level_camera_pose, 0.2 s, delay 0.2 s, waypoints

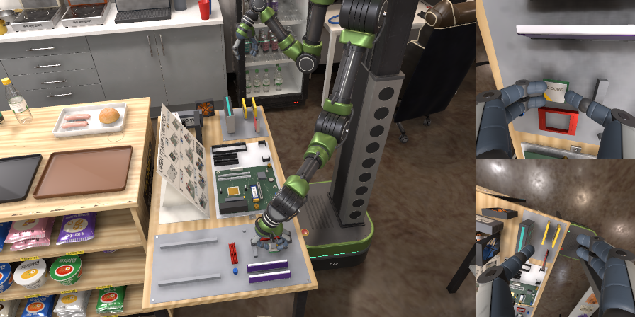R 5 773 1653, 0 100 0, 86 0 50, 65, tips 0 -42 145, 12 40 146, -12 40 146. L 77 1055 745, 15 99 1, -99 15 -5, 24, tips 0 21 129, 12 -20 131, -12 -20 130. Base. Camera 1068, -3 65 76, 100 4 0
R501693663500600500586500550065t500500500i500500500m500500500 L519764436515599501401515495024t500500500i500500500m500500500 B500500500

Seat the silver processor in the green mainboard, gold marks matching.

R501693663500600501586499551065 L519759436506600500400506495043t500511500i500491500m500492500
